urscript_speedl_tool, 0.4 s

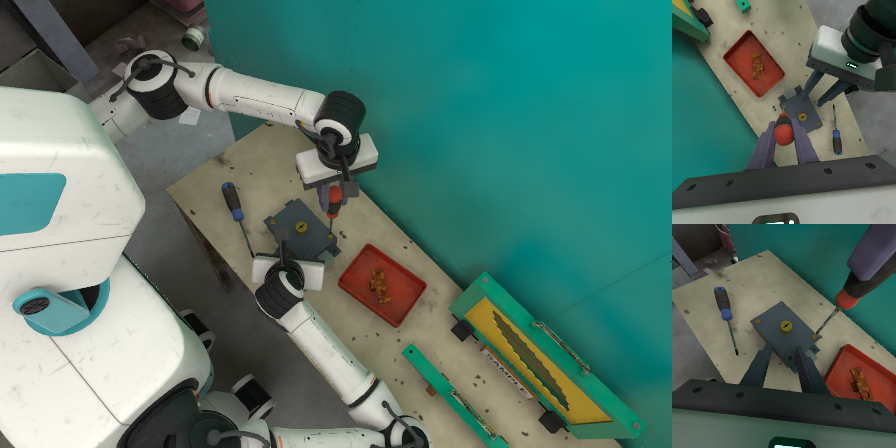R -43 968 382, 6 79 61, 99 0 -11, 42. L 30 830 431, 0 100 0, -93 0 -36, 28. Base. Camera 1049, 4 91 42, 100 -4 0

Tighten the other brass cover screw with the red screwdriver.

speedl(in_tool([0.000, 0.000, 0.000, 0.00, 0.00, 0.00]), a=5) # right
rq_move(171) # right
speedl(in_tool([0.001, 0.000, 0.006, -0.01, 0.00, -2.06]), a=5) # left
rq_move(255) # left
set_base([0.000, 0.000, 0.000])
